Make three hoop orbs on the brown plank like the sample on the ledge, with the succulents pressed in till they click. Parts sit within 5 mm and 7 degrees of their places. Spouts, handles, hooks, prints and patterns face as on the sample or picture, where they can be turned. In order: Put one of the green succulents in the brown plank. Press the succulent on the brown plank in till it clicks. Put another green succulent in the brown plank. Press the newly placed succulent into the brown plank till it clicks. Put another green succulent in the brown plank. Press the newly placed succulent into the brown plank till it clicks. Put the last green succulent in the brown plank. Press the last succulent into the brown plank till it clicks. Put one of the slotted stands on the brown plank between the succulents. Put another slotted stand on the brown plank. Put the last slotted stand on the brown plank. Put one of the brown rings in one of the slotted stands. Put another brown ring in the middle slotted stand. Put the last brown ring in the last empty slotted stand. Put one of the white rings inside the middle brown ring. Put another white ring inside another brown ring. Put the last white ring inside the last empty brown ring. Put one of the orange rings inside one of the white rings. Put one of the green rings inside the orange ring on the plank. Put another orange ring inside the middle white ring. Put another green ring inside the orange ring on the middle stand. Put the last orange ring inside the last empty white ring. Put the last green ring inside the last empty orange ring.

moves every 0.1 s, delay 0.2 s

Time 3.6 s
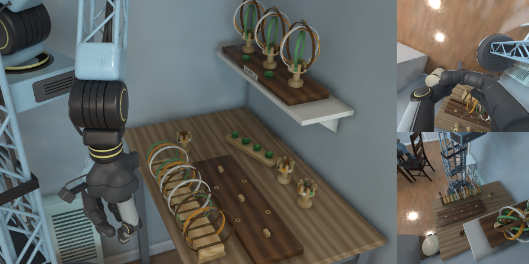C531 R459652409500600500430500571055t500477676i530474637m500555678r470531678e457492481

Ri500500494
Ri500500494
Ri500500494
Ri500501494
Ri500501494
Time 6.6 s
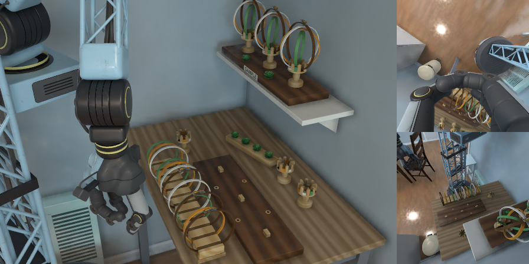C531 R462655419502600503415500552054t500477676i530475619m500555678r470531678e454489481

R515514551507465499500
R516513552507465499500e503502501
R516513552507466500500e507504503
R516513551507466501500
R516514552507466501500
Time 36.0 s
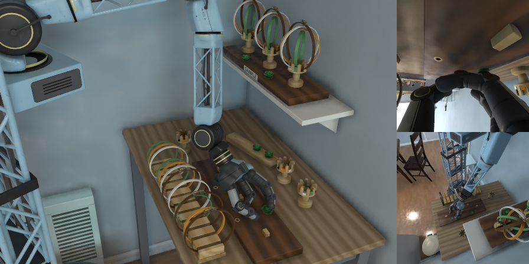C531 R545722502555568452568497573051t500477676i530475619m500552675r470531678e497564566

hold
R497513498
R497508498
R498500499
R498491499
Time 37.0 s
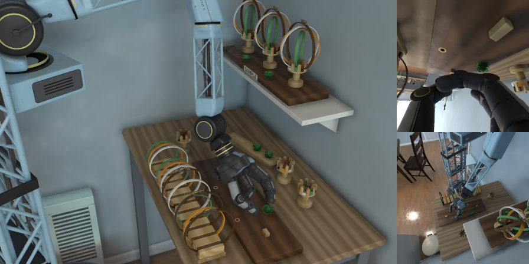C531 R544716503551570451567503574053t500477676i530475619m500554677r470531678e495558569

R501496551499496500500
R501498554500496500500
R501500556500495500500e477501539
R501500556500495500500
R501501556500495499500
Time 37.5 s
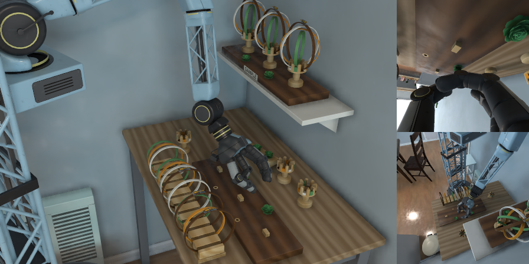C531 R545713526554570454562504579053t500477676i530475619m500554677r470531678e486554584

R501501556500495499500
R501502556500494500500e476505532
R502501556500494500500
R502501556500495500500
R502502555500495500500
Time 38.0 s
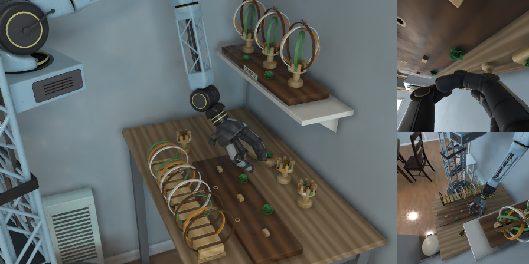C531 R545713555559570459554504584053t500477676i530475619m500554677r470531678e474555602

R502503555500495500500
R502503555500494500500
R502503555500494500500
R503504551500495499500
R504506545501496499500
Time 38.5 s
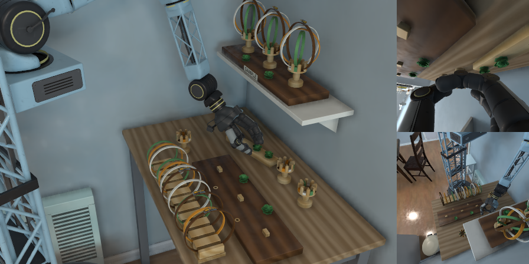C531 R547715583562570465546504589053t500477676i530475619m500554677r470531678e463558614

R505508532501497500500
R505509518500498500500
R505507507
R502504502500499500500
hold
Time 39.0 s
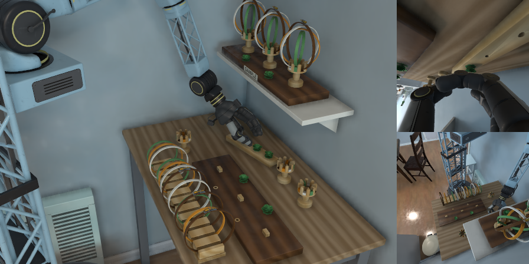C531 R549718600564570468541504591053t500477676i530475619m500554677r470531678e460562618

hold
hold
R502503499
R504506498
R506510497
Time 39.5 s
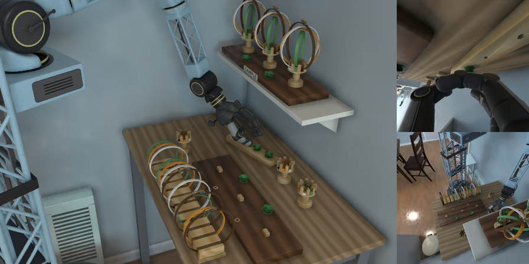C531 R549719600564570468541504591053t500477676i530475619m500554677r470531678e460563618

R507512497
R507512497
R507511497
R505509497
R504507498
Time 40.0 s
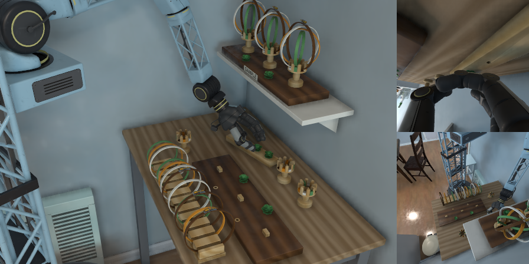C531 R552724599564570468541504591053t500477676i530475619m500554677r470531678e462568618

R502504499
hold
hold
hold
Rt500507501m500493501
hold
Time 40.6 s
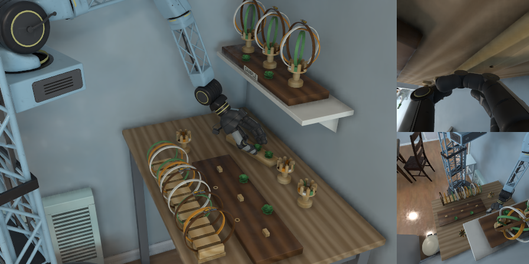C531 R553727598564570468541504591053t500477676i530475619m500554677r470531678e463572617

Rt500507500m500493500
Rt500506499m500493500
Rm500493500
Rm500494500
Rt500504499m500494500
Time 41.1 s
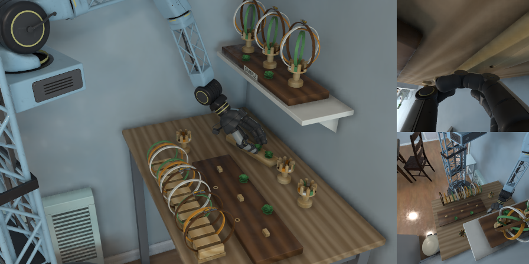C531 R553727598564570468541504591037t500485676i530475619m500545678r470531678e463572617

Rt500506499m500493500
Rt500508498
Rt500509498
Rt500509497
Rt500508496
hold
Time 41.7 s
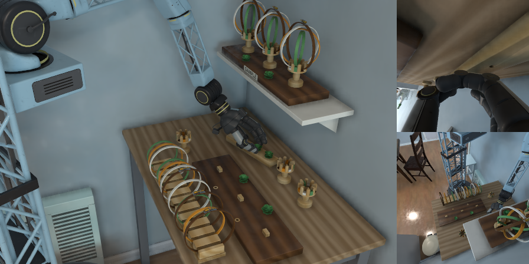C531 R553726598564570468541504591034t500488677i530475619m500545679r470531678e463571617

R501499500
R501496500
R500491500
R500486500
R500485500
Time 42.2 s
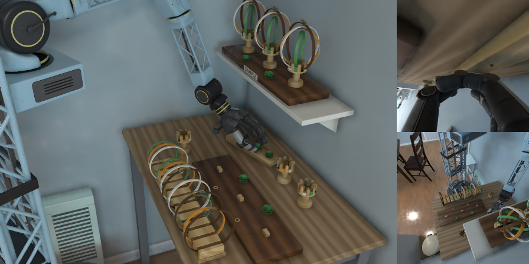C531 R554726598564570468541504591034t500489675i530475619m500546679r470531678e463571617

R500488500
R500494499
R500497500
hold
hold
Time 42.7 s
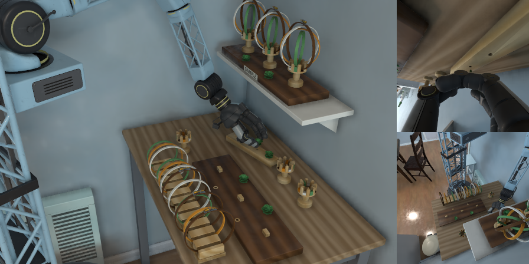C531 R554720598564570469541504591034t500489675i530475619m500546679r470531678e462566617

hold
R500499498500498499500
R500498495500496499500
R499497491500492500500e492497506
R498495487500490500500e500491498
R497495484500488501500e518485481
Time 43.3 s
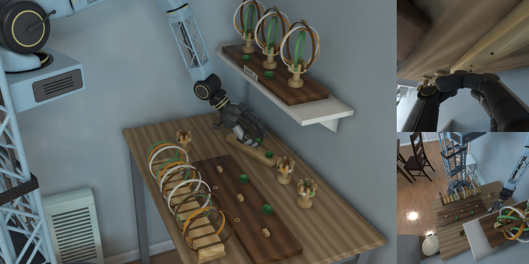C531 R554720597566569471537503593034t500489675i530475619m500546679r470531678e461566618

R499494483501487501500e534477463
R499495483501485501500e537477457
R499494482501484501500
R497494480500482502500
R498494481500484503500
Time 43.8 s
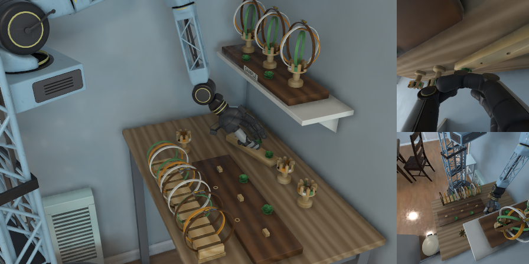C531 R553717589570570486516504599034t500489675i530475619m500546679r470531678e470558607

R499496485501487503500
R500497489501490502500
R498498490500491502500e519491466
R499498490500492502500e524490453
R499499490500493502500e529491439
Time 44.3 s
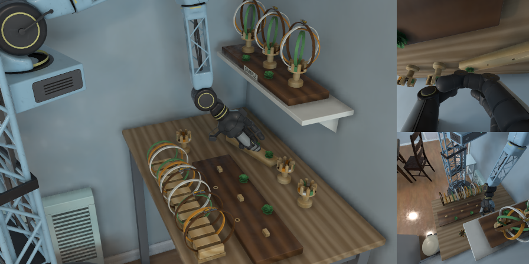C531 R551715582568573503492504600034t500489675i530475619m500546679r470531678e482551589

R500499491500494502500e529494432
R501498493500495502500e526497430
R500498494500495502500e522500431
R501498494500495502500e519503431
R500498493500494502500e516507431
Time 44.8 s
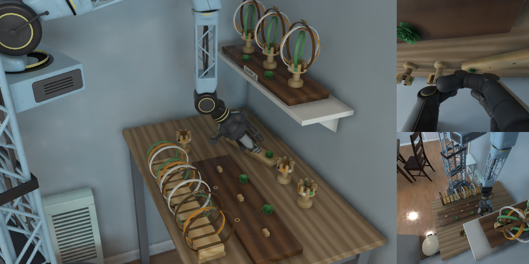C531 R551715578565576509482504598034t500489675i530475619m500546679r470531678e495547562

R501498493500494501500e512508434
R500499492500494502500e509511434
R500498491500493503500e506513431
R500498490500492503500e503513433
R500498489500491503500e499511441
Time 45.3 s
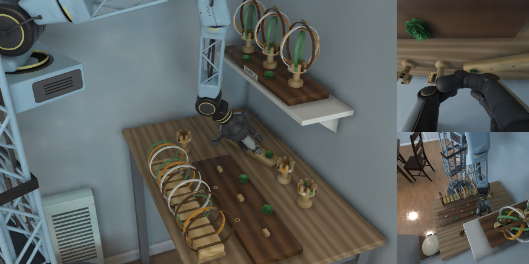C531 R551714575561578515471504596034t500489675i530475619m500546679r470531678e503551524

R499499489499490503500e497509448
R499497485498486504500e493503448
R499497480498483506500e491498453
R499498477497482507500e490493463
R498498478496481507500e491490473
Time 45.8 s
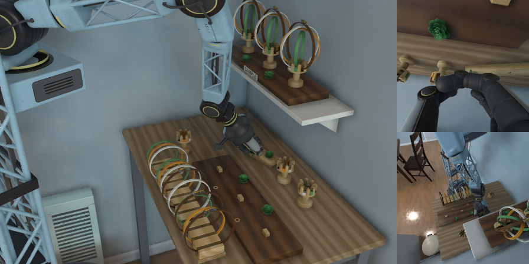C531 R550713570553582523455505589034t500489675i530475619m500546679r470531678e502554503

R497499479496481506500e492490479
R498499478496481505500e493489486
R498499478496481505500e494489491
R498499480495481505500e496488499
R499499479496481504500
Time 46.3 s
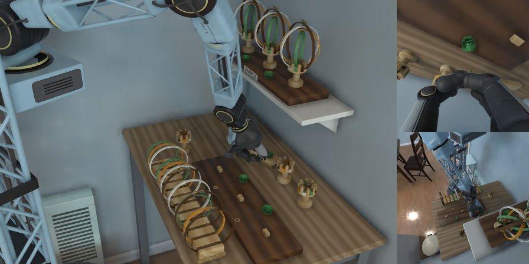C531 R549712559535588532428504569034t500489675i530475619m500546679r470531678e498549489

R498500479496480503500
R498500478496480502500
R497500479497480502500e500491510
R497500478498481501500e501495509
R498500478499480501500e501495510
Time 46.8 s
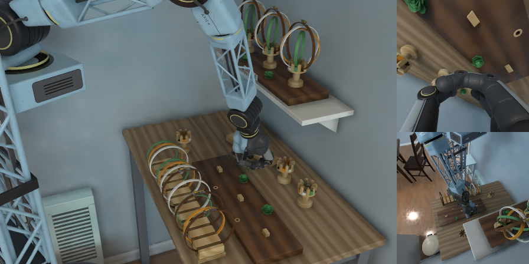C531 R547712548519592535409504541034t500489675i530475619m500546679r470531678e496544490

R498501477499480500500e502498509
R497501478500480501500e502500509
R497501478501481501500e503502509
R497501477502480500500e504504510
R496502478503480500500e505507510
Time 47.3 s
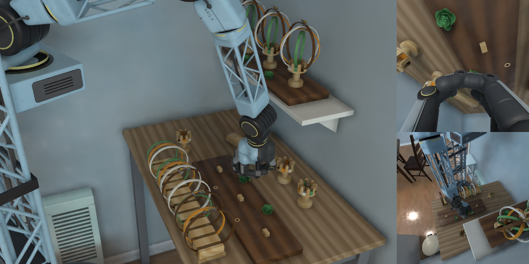C531 R546712537505592539400503507034t500489675i530475619m500546679r470531678e496543493

R496502478504480501500e506511510
R496503478505481502500e506513511
R496502478505481502500e507514513
R496503479506481502500e508518514
R496502480506482503500e508521512
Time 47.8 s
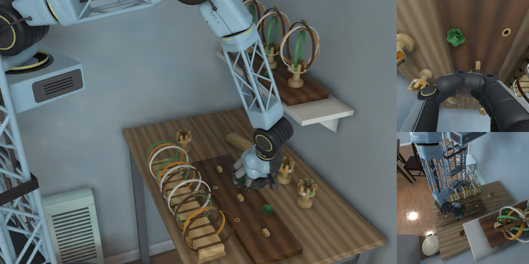C531 R544713526490589544404502473034t500489675i530475619m500546679r470531678e499546498

R494504480507482504500e508526509
R493504479507482504500e508528510
R492504479507482505500e508531512
R491504480507482506500e507533511
R491505480507482506500e507537511
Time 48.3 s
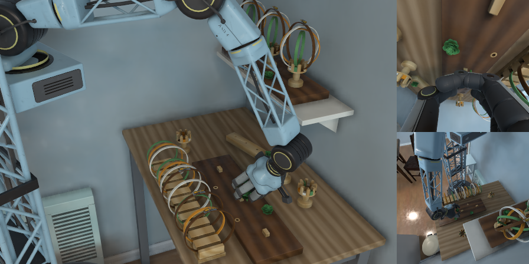C531 R541714515470582548417503444034t500489675i530475619m500546679r470531678e503557503

R490506480507483507500e505539506
R490508483506485507500e504539505
R490509486505488506500
R493510491503491504500
R495510494502495503500
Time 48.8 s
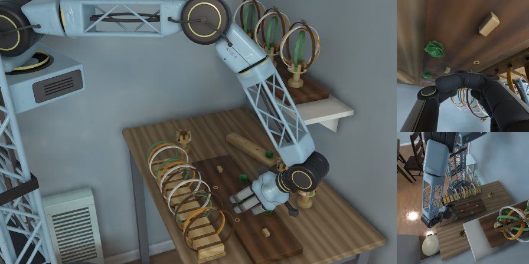C531 R536716506448572546436502423034t500489675i530475619m500546679r470531678e506575508

Re501514511
hold
hold
hold
R499501499
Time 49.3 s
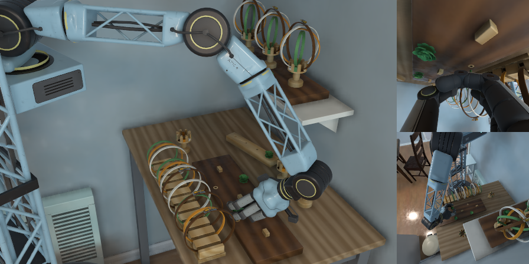C531 R534719504443569544441502419034t500489675i530475619m500546679r470531678e506584510

R499504500
R498507501501499499500
R498507500
R499505500
R500503500
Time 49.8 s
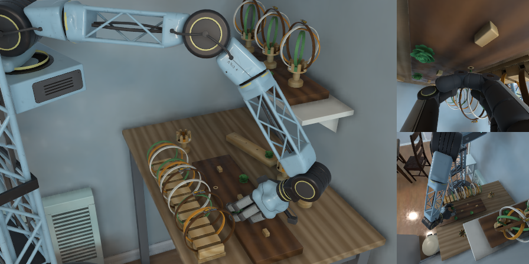C531 R533721503443569544442503419034t500489675i530475619m500546679r470531678e506585510

R500503500
R499505500
R499507500
R500508500
R500508500
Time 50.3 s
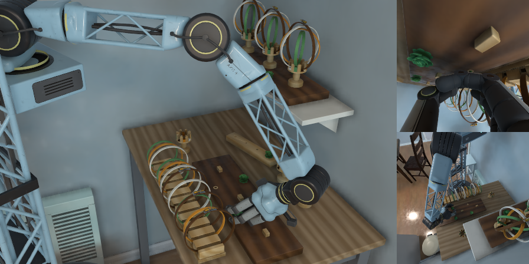C531 R533723503443569544442504419034t500489675i530475619m500546679r470531678e506587509

hold
hold
R500500499
hold
hold
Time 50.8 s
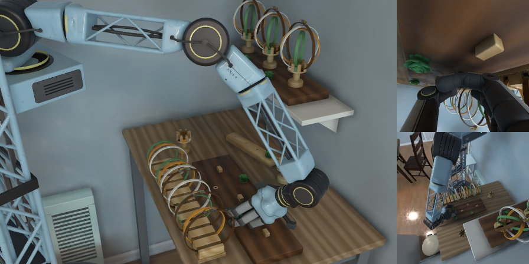C531 R533726504443569544442503419034t500489675i530475619m500546679r470531678e506590509

Rt500494499m500509500
Rt500495498
Rt500495498m500509500
Rt500493499m500507500
Rt500491502m500502500
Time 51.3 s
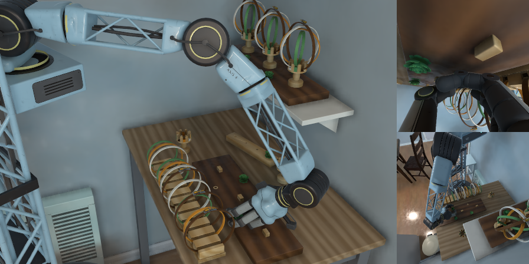C531 R533726503443569544442503419044t500485674i530475619m500553679r470531678e506590509

Rt500493502m500500499
Rt500496502m500498499
Rt500499501
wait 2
R500495500
R500490501
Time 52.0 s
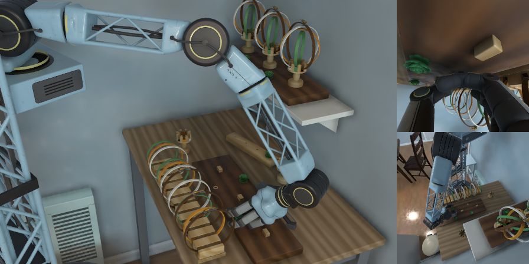C531 R533726503443569544442504419054t500477676i530475619m500554678r470531678e506590509

R503485504
R505484508
R510488513
R512494516
R511501515
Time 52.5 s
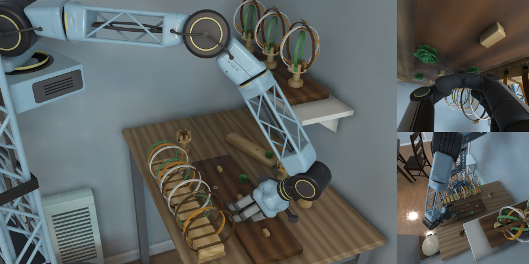C531 R535720505443569544442504419054t500477676i530475619m500554678r470531678e506586511

R507505510
R503508504
R501508501
R500509500
R500511500
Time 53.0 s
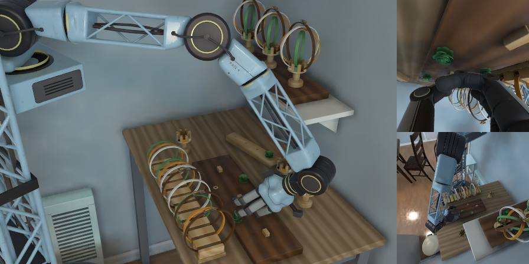C531 R539721510443569544442503419054t500477676i530475619m500554678r470531678e506588514

R500513500
R499516500
R499517500
R500518500
R500518500m500500501
